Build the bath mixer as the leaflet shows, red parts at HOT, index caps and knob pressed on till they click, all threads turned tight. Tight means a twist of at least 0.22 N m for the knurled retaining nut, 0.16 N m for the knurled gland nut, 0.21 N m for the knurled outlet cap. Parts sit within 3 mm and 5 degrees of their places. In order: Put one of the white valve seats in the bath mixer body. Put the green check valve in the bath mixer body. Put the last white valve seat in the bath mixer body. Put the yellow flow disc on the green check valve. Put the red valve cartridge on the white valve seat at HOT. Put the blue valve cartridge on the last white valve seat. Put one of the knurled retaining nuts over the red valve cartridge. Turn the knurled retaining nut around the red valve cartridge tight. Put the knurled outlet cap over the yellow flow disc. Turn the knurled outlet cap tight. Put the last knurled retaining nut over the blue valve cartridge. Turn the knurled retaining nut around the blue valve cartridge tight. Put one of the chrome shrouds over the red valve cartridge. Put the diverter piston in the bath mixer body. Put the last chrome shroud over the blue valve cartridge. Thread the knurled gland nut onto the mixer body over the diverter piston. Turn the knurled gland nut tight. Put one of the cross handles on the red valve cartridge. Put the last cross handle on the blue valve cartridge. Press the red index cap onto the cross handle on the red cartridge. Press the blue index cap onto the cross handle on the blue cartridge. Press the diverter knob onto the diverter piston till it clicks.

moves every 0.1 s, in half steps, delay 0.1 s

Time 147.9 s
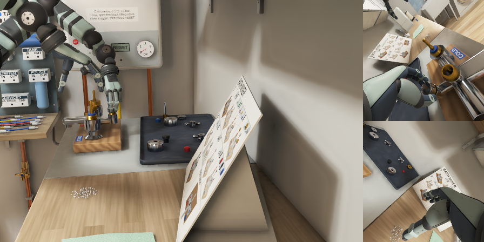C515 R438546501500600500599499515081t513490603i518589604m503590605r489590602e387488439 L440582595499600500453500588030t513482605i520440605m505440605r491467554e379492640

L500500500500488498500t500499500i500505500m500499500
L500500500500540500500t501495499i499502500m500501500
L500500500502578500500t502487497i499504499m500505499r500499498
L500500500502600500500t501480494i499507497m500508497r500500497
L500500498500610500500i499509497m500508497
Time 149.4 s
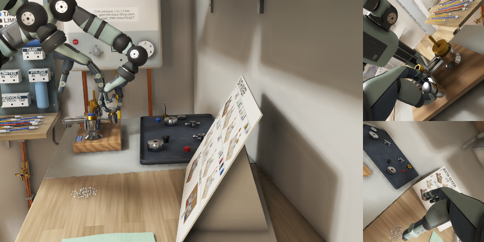C515 R438546500500600500599499515081t513490603i518589604m503590605r489590602e387488439 L440582594500600500595500530028t515482605i521440605m505441605r491466551e404496602

L496500504498400500500t499501500i500498500m500498500
L496500504498392498500m500499500e454496608
L496498502500390498500t500500499i500499500
L496496500500392500500
L498498498498392500500r500500502
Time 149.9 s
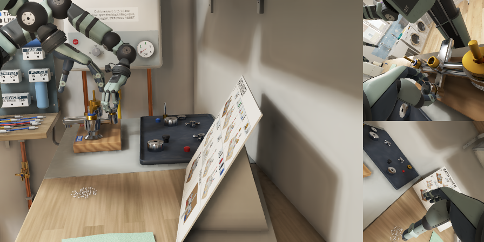C515 R438546501500600500599500515081t513490603i518589604m503590605r489590602e387488439 L440582595500600501530499595031t514482604i521439605m505439605r491466551e393494627

L500500500498392498500t500501500m500499500
L500498500500394498500t499499500i499502500m500501500r500500504
L498498500500410500500t499496500i499505500m500504500e458496532
L498498500500432498500
L500498500500464498500t500499500i500505500m500502500
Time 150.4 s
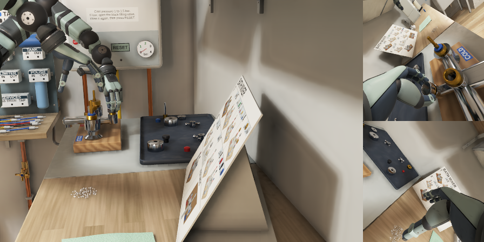C515 R438546501501600500599499515081t513490603i518589604m503590605r489590602e387488439 L440582595499600500442500581028t513481604i520441605m505440605r491466555e377492642

L500498500500488500500t501497499i500501499
Lt501490498i499504499m500505498r500500498
Lt502487498i499505499m500506498
L498498500500504498500i499505499m500505498r500500497
L500498500500526498500t501487497i499506498m500506498
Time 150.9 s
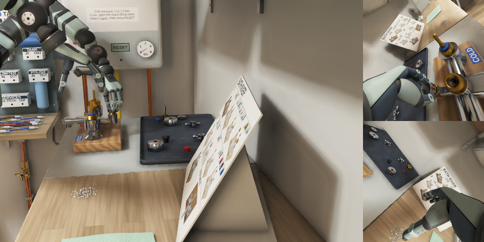C515 R438546501500600500599500515081t513490603i518589604m503590605r489590602e387488439 L440582595500600500434500575025t513480604i520442605m505442605r491466554e376492643

L500498500500554500500i499507498r500500498
L500498500500582500500t500485496i499509498m500508498r500500498
L498498498500600500500t500483495i499510498m500509497r500500498
L498498498502608500500t500482495r500500498
L498498498502610500500r500499498
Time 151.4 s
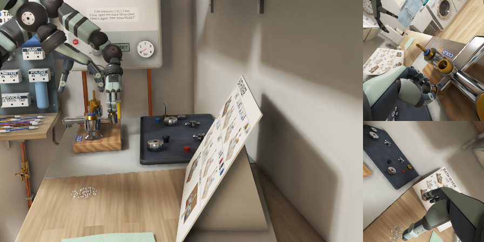C515 R438546501501600500599499515081t513490603i518589604m503590605r489590602e387488439 L440582595500600500495500600024t514479604i521443605m505442605r491466551e383493638

L498498498500612500500r500499498
L498498498500612502500
L498498498502610500500
L498498498502606500500t500486496i498507498m500507498r500499499
L498498498502592500500t500495499i499503499m500502499r500500499
